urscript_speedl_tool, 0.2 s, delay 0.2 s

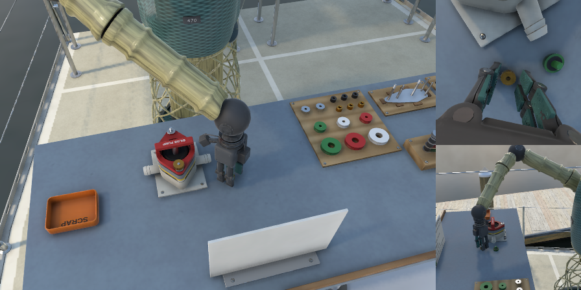R 30 846 570, 0 100 0, 52 0 85, 37. Base. Camera 879, 0 78 62, 100 0 0

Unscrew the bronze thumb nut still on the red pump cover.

speedl(in_tool([0.083, -0.093, -0.214, 0.01, -0.01, 1.18]), a=5)
rq_move(163)
set_base([0.000, 0.000, 0.00])
